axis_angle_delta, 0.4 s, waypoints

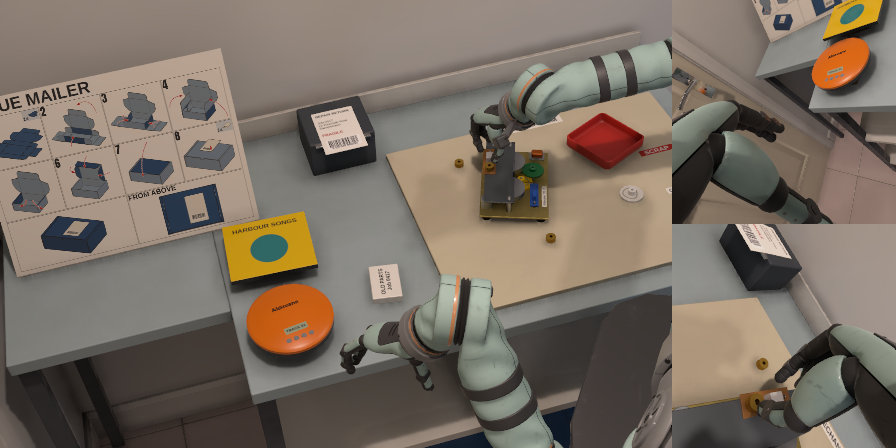R 431 -443 91, 1 0 -100, 86 -52 1, 12, tips 12 22 104, 13 57 105, 5 36 62. L 391 102 194, 0 0 -100, -100 0 0, 81, tips 13 10 103, 18 -89 104, 3 -89 105. Base. Camera 84 775 1222, 33 -62 -71, -92 -39 -8

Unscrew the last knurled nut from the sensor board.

right position: -0.5 0.3 -0.7; rotation: 0.05 0.03 1.00 1.8; gripper: 1.1; thumb: 0.0 0.0 0.0; index: 0.0 0.0 0.0; middle: 0.0 0.0 0.0
left position: 0.1 0.0 0.0
base: 0.0 0.0 0.0
